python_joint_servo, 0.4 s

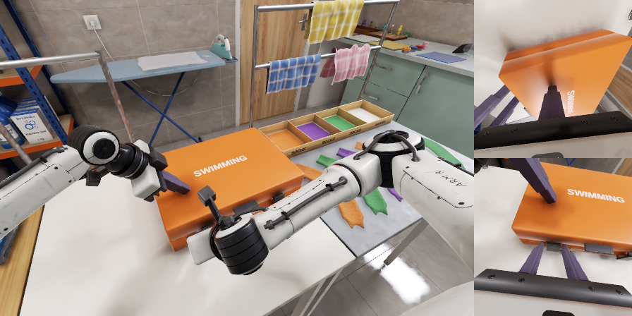R joints 71 35 -101 127 25 -86 -83, 450 -96 869, 63 3 -78, 5 -100 0, 48. L joints 70 15 -71 76 76 -66 -36, 566 -65 922, 18 -51 -84, 98 4 19, 0. Torso joints 382. Base. Head -24 40. Camera 147 -34 1361, 70 -31 -64, -41 -91 0
right.servo_j([1.237, 0.604, -1.760, 2.223, 0.437, -1.508, -1.448])
right.gripper.move(0.048)
left.servo_j([1.213, 0.261, -1.231, 1.324, 1.324, -1.158, -0.627])
left.gripper.move(0.000)
torso.move(0.382)
base.move(0.000, 0.000, 0.000)
head.move(-0.420, 0.699)

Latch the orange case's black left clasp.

right.servo_j([1.219, 0.604, -1.782, 2.278, 0.382, -1.556, -1.409])
left.servo_j([1.209, 0.256, -1.236, 1.314, 1.324, -1.159, -0.632])
left.gripper.move(0.003)
base.move(0.000, 0.000, 0.001)
